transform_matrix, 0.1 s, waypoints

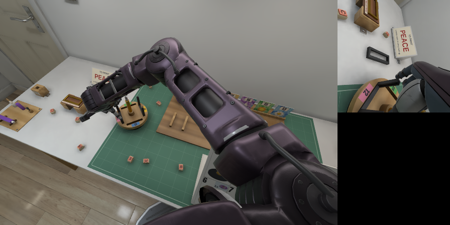R 574 -7 901, -6 -30 -95, 100 -3 -5, 60, tips 13 -10 103, 13 89 104, 5 37 56, -8 35 49, -19 34 44. Base. Head -26 54. Camera 118 -33 1428, 53 -26 -81, -44 -90 0
matrix: 0.009 0.998 -0.055 0.574 0.954 -0.025 -0.299 -0.007 -0.300 -0.050 -0.953 0.901; gripper: 0.060; thumb: 0.013 -0.010 0.103; index: 0.013 0.089 0.104; middle: 0.005 0.037 0.056; ring: -0.008 0.035 0.049; little: -0.019 0.034 0.044
base: 0.000 0.000 0.000
head: -0.451 0.940

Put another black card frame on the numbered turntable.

matrix: 0.000 0.998 -0.055 0.574 0.950 -0.017 -0.312 -0.007 -0.312 -0.053 -0.948 0.903; gripper: 0.062; thumb: 0.013 -0.010 0.104; index: 0.013 0.090 0.104; middle: 0.005 0.037 0.062; ring: -0.008 0.034 0.054; little: -0.018 0.033 0.047
head: -0.449 0.939
